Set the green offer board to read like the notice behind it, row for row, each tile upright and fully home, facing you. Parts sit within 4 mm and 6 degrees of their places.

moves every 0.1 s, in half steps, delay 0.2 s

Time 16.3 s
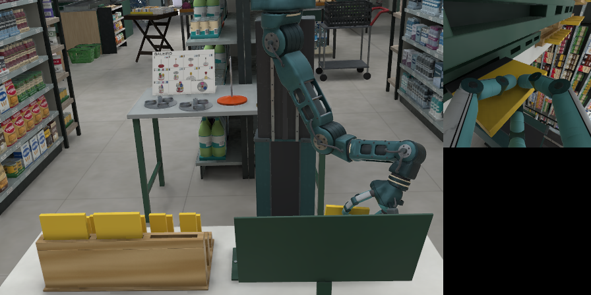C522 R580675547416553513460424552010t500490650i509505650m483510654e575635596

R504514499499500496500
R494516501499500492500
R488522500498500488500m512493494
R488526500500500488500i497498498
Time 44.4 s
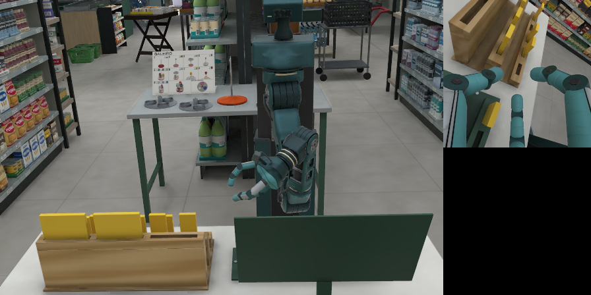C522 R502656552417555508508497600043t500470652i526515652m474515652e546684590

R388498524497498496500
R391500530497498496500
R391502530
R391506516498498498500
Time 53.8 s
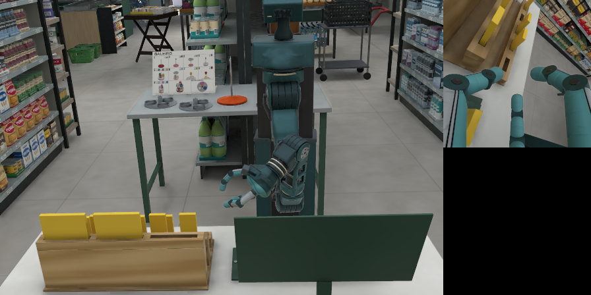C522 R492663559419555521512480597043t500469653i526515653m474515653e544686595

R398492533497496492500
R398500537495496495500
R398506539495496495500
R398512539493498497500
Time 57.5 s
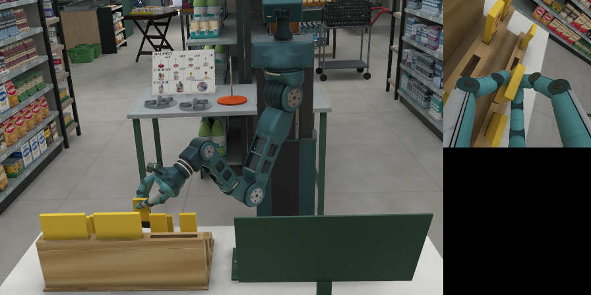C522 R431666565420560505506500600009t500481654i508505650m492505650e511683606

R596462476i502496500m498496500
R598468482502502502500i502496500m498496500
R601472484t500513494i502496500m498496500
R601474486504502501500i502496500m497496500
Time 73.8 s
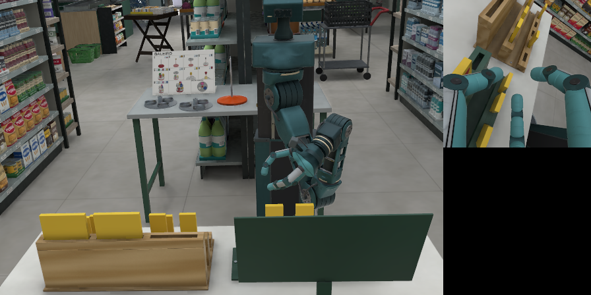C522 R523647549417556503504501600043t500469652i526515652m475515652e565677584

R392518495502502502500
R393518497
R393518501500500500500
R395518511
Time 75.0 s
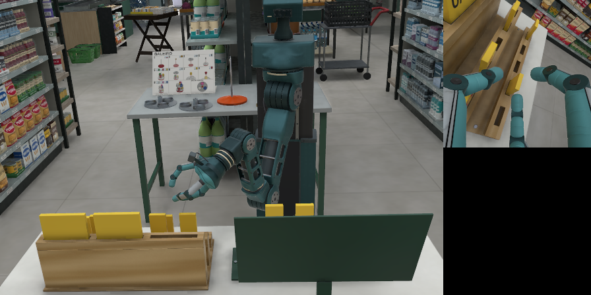C522 R458658559417556505506500600043t500469652i526515652m475515652e523685598

R404512548
R401512544
R401514542
R400518537
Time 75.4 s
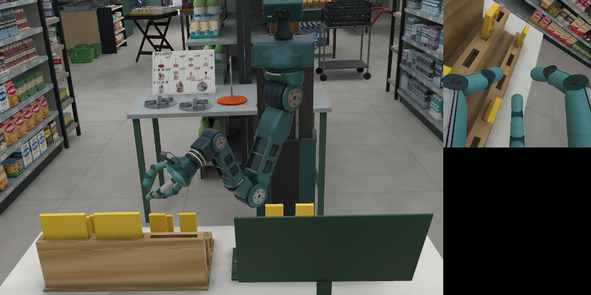C522 R434661571418557504505501600043t500469652i526515652m475515652e513684606

R399520529
R398524521
R396528511502500500500
R397534499
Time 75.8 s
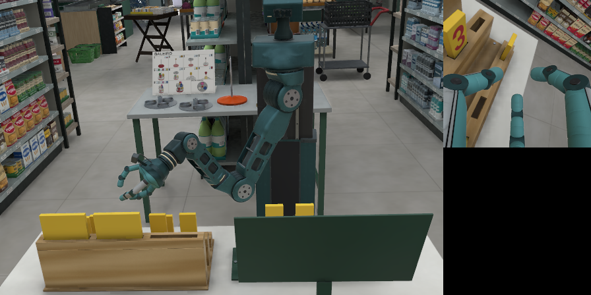C522 R412665578418557504505501600043t500469652i526515652m474515652e503681611

R401538488
R408540481
R420542477
R445540482
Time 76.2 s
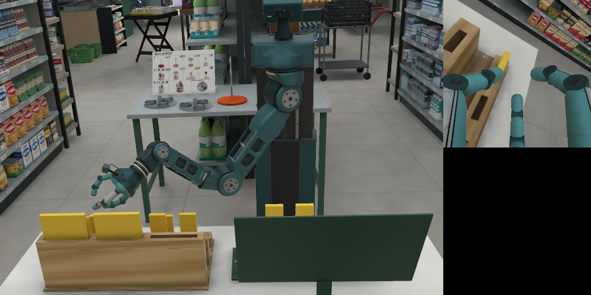C522 R390673578418558504505500600043t500469652i526515652m474515652e493675612

R470534486
R489520492
hold
hold
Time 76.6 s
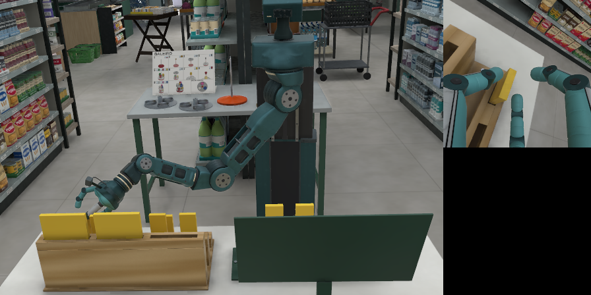C522 R380681575418558504505500600043t500469652i526515652m474515652e487669610

hold
hold
hold
R500514498t500505500i496498500m505497500
R499526496t500511500i491495500m510494500
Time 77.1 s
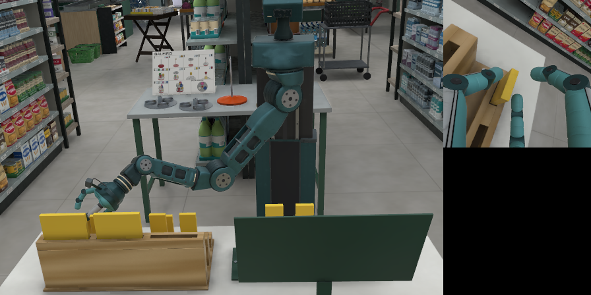C522 R380681575418557504505500600043t500469652i526515652m474515652e487669610

R502526498t500512500i490494500m511494500
R502516500t500511500i490494500m507496500
R500506500t500505500i496498500m505497500
Rt500499500i496498500
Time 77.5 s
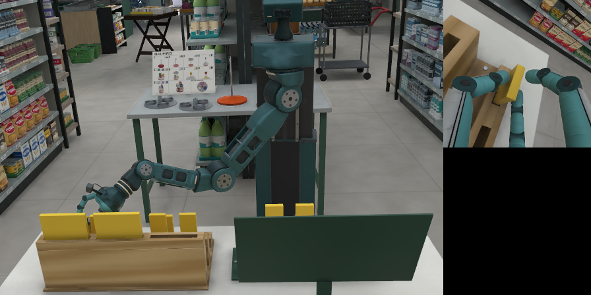C522 R380686574418557504505500600023t500481652i518510652m484509653e488670610

Rt500510495i488493493m513492493
Rt500520489i478487485m523487484
R500494500t500523488i478487484m523486483
R500486500t500522488i484490489m516490488
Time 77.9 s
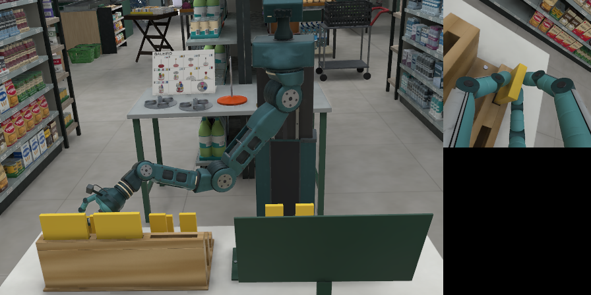C522 R380686574418557504505500600012t500482652i511507651m489506651e488670610

R500472500t500522488i489492492m513491491
R502460500i491493494m511492492
R510458499t500522489i491492494m510491492
R523458495i492492494m510491492
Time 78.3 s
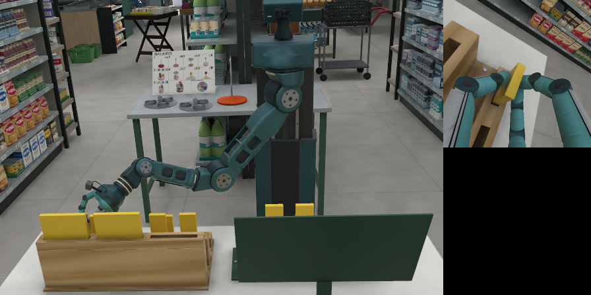C522 R380682574418557504505500600007t500481653i507504648m493504649e487670610

R549460487i493492494m509491492
R574462481i493491494m508490493
R590462479i494491494m508490493
R598462478500500502500t500522488i495491495m507489493
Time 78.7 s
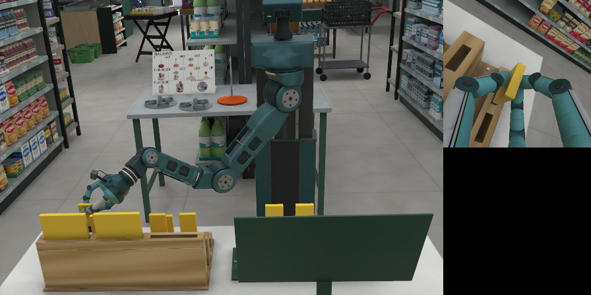C522 R387673572418557504505500600007t500481653i507504648m493504649e489670609

R600462478i495490495m507489493
R598462478i496490495m506489494
R598462478i496490496m506488494
R598462478500500502500t500523487i496489495m506488493
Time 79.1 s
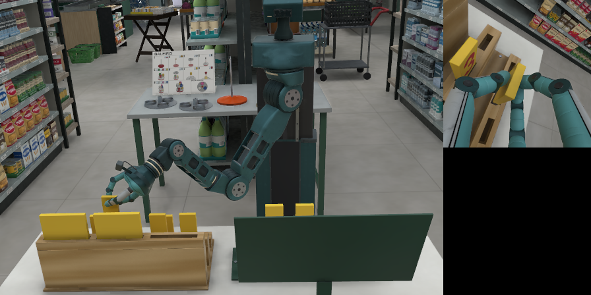C522 R408665568417556504504500600007t500481653i507504648m493504649e498677606

R600462476i496489495m506488493
R600460476502500502500i496489495m505487493
R600460476t500524486i496488495m506487493
R598460476502500502500t500525486i496488495m506486493
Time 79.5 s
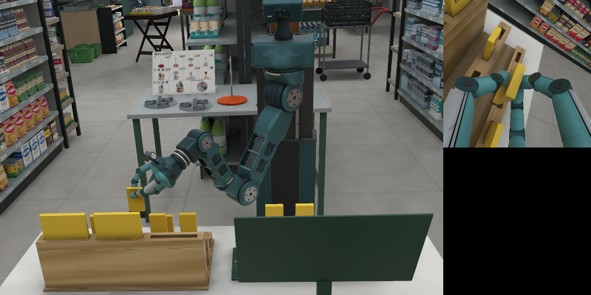C522 R429656563417555503504500600007t500481652i507504648m493504649e506679602

R599460474t500525485i495487494m507486492
R599464474502500502500t500526485i495487494m507485492
R599464472i496487495m506485493
R601466469502500502500t500527484i496486494m507485492
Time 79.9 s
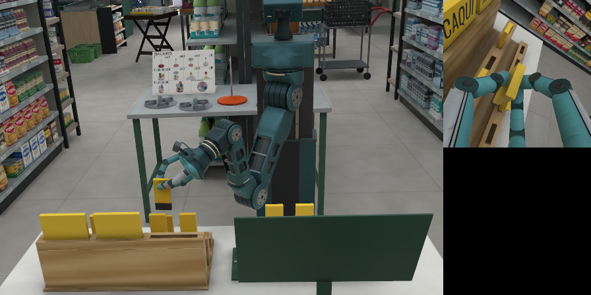C522 R450648558416554504504499600007t500481652i507504648m493504649e513679593

R600472463500500502500i496486494m506485492
R597480460500500502500i496486495m506484493
R596494454500500502500i497486495m505484493
R596506452499498504500i497486495m505484493
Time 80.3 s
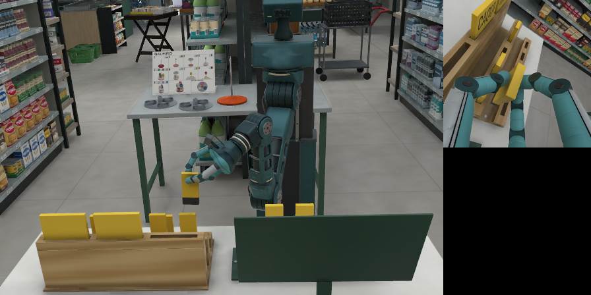C522 R471642551415552504503499600007t500481652i507504648m493504649e524676581

R596514452i497486495m505484493
R594516452498500502500i497486495m505484493
R592520452498500500500i497486495m505484493
R587526455498498500500i497486495m505485493
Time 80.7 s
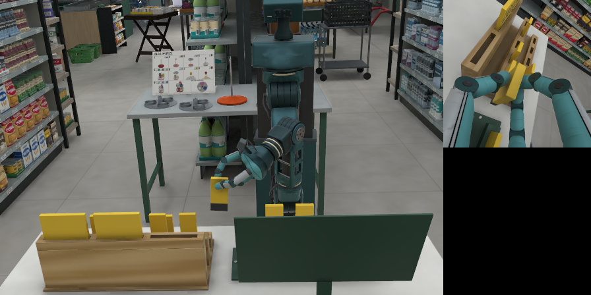C522 R490643542414551503503499600007t500481652i508504649m493504649e541676578

R568530466i497486495m505485493
R545530477i497486495m505485493
R523520489i498486495m505485493
R506512497i498486495m505485493
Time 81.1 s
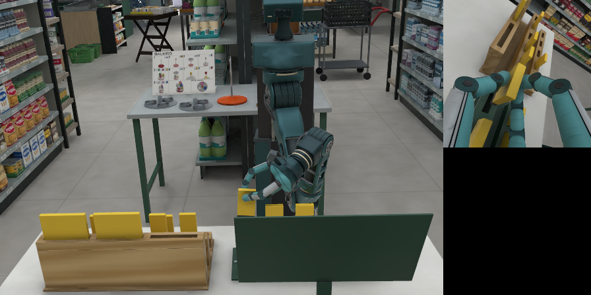C522 R509649533413550502502500600007t500481652i508504649m493504649e552677580

Ri497486495m505485493
Ri497486495m505485493
Rt500527483i497486495m505485493
Ri497486495m505485493
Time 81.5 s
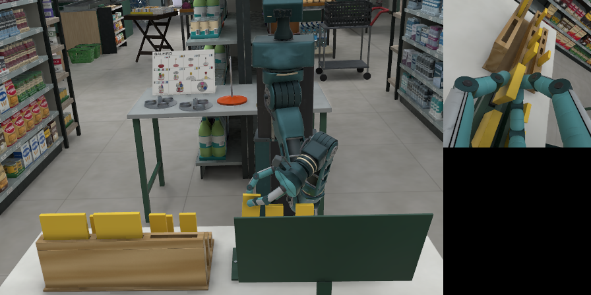C522 R510651532414550502502500600007t500481652i508504649m493504649e554678582

Ri497486495m505484493
R500502500500500502500t500528483i497485495m506484493
R502506500t500529482i496485494m506483492
R504512499500500502500i496484494m507483492
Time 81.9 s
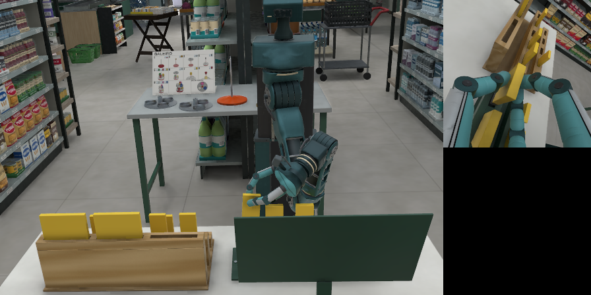C522 R510651532414550502502500600007t500481652i508504649m493504649e553678582

R506518499500500500500i496484494m506483492
R498520500499500492500i496484494m506483492
R488520500500500484500i496484494m506483492
R486522500500500486500i496484494m506483492
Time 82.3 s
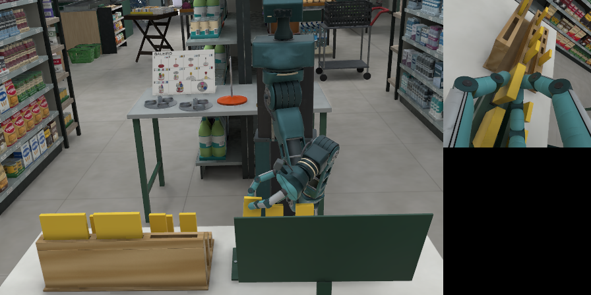C522 R511654532413550502502500600007t500481652i508504649m493504649e554680584

R494524501i496484494m506483492
R500518500i496484494m506483492
Ri496484494m506483492
Ri496484494m506483492
